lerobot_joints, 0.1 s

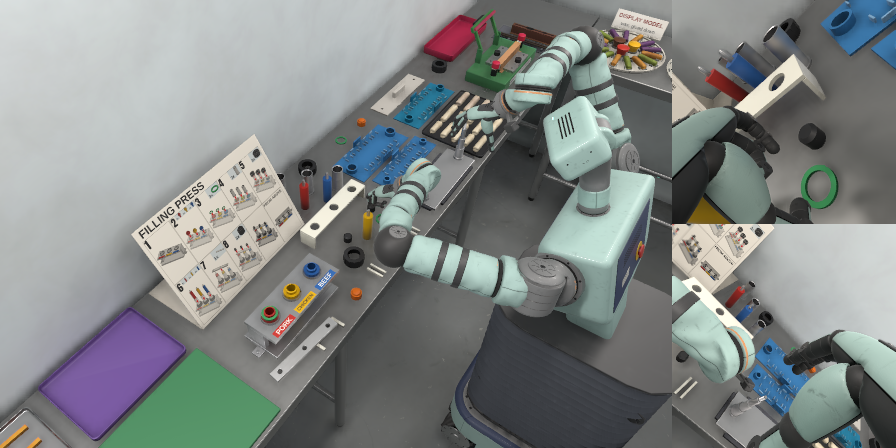R joints 157 50 -81 106 -111 113 -127, 405 10 344, 0 0 -100, 100 0 0, 81, tips 13 -10 103, 18 89 104, 3 90 105. L joints 104 48 -82 104 88 -103 132, 592 75 44, 1 0 -100, -96 -27 -1, 30, tips 13 -10 91, 13 -69 92, 5 -37 62. Torso joints 124. Base. Camera 60 1016 1181, 40 -53 -75, -80 -60 0
{"right_j1.pos": 156.8, "right_j2.pos": 50.0, "right_j3.pos": -80.8, "right_j4.pos": 106.3, "right_j5.pos": -110.5, "right_j6.pos": 112.7, "right_j7.pos": -126.9, "right_grip.pos": 100, "right_thumb_x.pos": 12.6, "right_thumb_y.pos": -10.3, "right_thumb_z.pos": 103.3, "right_index_x.pos": 17.8, "right_index_y.pos": 89.0, "right_index_z.pos": 104.3, "right_middle_x.pos": 3.4, "right_middle_y.pos": 89.6, "right_middle_z.pos": 105.3, "left_j1.pos": 104.4, "left_j2.pos": 47.5, "left_j3.pos": -81.7, "left_j4.pos": 104.3, "left_j5.pos": 88.1, "left_j6.pos": -103.4, "left_j7.pos": 131.5, "left_grip.pos": 38, "left_thumb_x.pos": 12.5, "left_thumb_y.pos": -9.9, "left_thumb_z.pos": 90.9, "left_index_x.pos": 12.8, "left_index_y.pos": -68.8, "left_index_z.pos": 91.6, "left_middle_x.pos": 4.9, "left_middle_y.pos": -36.8, "left_middle_z.pos": 61.8, "t1.pos": 124.1, "forward.pos": 0.0, "left.pos": 0.0, "turn_left.pos": 0.0}

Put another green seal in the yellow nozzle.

{"right_j1.pos": 156.8, "right_j2.pos": 50.0, "right_j3.pos": -80.8, "right_j4.pos": 106.3, "right_j5.pos": -110.5, "right_j6.pos": 112.6, "right_j7.pos": -126.9, "right_grip.pos": 100, "right_thumb_x.pos": 12.6, "right_thumb_y.pos": -10.3, "right_thumb_z.pos": 103.3, "right_index_x.pos": 17.8, "right_index_y.pos": 89.0, "right_index_z.pos": 104.3, "right_middle_x.pos": 3.4, "right_middle_y.pos": 89.6, "right_middle_z.pos": 105.3, "left_j1.pos": 103.9, "left_j2.pos": 47.3, "left_j3.pos": -81.9, "left_j4.pos": 104.2, "left_j5.pos": 87.4, "left_j6.pos": -103.1, "left_j7.pos": 131.6, "left_grip.pos": 38, "left_thumb_x.pos": 12.5, "left_thumb_y.pos": -9.9, "left_thumb_z.pos": 90.9, "left_index_x.pos": 12.7, "left_index_y.pos": -68.9, "left_index_z.pos": 91.7, "left_middle_x.pos": 4.9, "left_middle_y.pos": -36.8, "left_middle_z.pos": 61.9, "t1.pos": 124.1, "forward.pos": 0.0, "left.pos": 0.0, "turn_left.pos": 0.0}
